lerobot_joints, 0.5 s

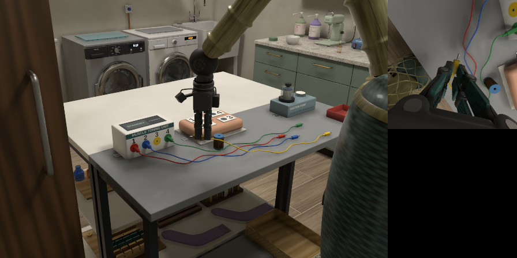R joints 156 2 7 120 -7 -38 -13, 624 -171 989, -1 0 -100, 41 -91 0, 11. Torso joints 571. Base. Camera 82 774 1478, 48 -78 -40, -85 -52 0
{"j1.pos": 156.4, "j2.pos": 1.6, "j3.pos": 7.2, "j4.pos": 119.7, "j5.pos": -7.2, "j6.pos": -37.6, "j7.pos": -12.6, "grip.pos": 10, "t1.pos": 571.3, "forward.pos": 0.0, "left.pos": 0.0, "turn_left.pos": 0.0}

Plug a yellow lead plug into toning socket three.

{"j1.pos": 150.3, "j2.pos": -3.6, "j3.pos": 3.6, "j4.pos": 110.1, "j5.pos": 1.8, "j6.pos": -40.0, "j7.pos": 1.6, "grip.pos": 0, "t1.pos": 571.3, "forward.pos": 0.0, "left.pos": 0.0, "turn_left.pos": 0.0}
